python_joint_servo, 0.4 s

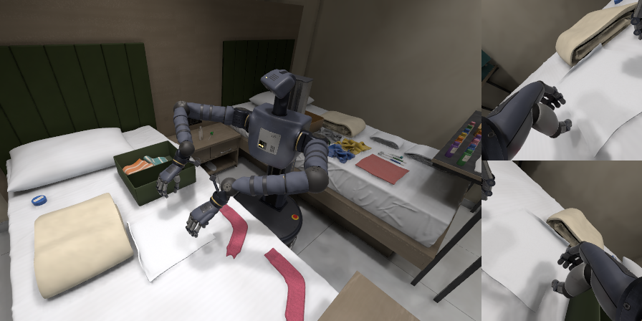R joints 100 53 -111 111 49 -58 78, 590 -226 691, 11 3 -99, 99 -7 11, 34, tips 15 22 124, 21 71 125, 4 71 125, -12 72 121, -28 73 109. L joints 98 23 -109 88 60 -45 63, 646 18 690, 10 -7 -99, -93 35 -11, 34, tips 15 -22 124, 21 -71 125, 4 -71 125, -12 -72 121, -27 -74 110. Torso joints 414. Base. Camera 1055 478 1437, -68 -47 -56, -60 79 7
right.servo_j([1.750, 0.930, -1.930, 1.935, 0.847, -1.021, 1.368])
right.gripper.move(0.034)
right.move_thumb(0.015, 0.022, 0.124)
right.move_index(0.021, 0.071, 0.125)
right.move_middle(0.004, 0.071, 0.125)
right.move_ring(-0.012, 0.072, 0.121)
right.move_little(-0.028, 0.073, 0.109)
left.servo_j([1.712, 0.404, -1.907, 1.532, 1.048, -0.787, 1.094])
left.gripper.move(0.034)
left.move_thumb(0.015, -0.022, 0.124)
left.move_index(0.021, -0.071, 0.125)
left.move_middle(0.004, -0.071, 0.125)
left.move_ring(-0.012, -0.072, 0.121)
left.move_little(-0.027, -0.074, 0.110)
torso.move(0.414)
base.move(0.000, 0.000, 0.000)

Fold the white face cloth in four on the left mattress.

right.servo_j([1.735, 0.945, -1.952, 2.061, 0.838, -1.124, 1.453])
right.move_thumb(0.015, 0.022, 0.125)
right.move_index(0.021, 0.072, 0.125)
right.move_little(-0.028, 0.074, 0.109)
left.servo_j([1.717, 0.440, -1.934, 1.685, 1.007, -0.891, 1.198])
left.move_thumb(0.015, -0.021, 0.124)
left.move_index(0.021, -0.072, 0.125)
left.move_middle(0.004, -0.072, 0.125)
left.move_ring(-0.013, -0.071, 0.121)
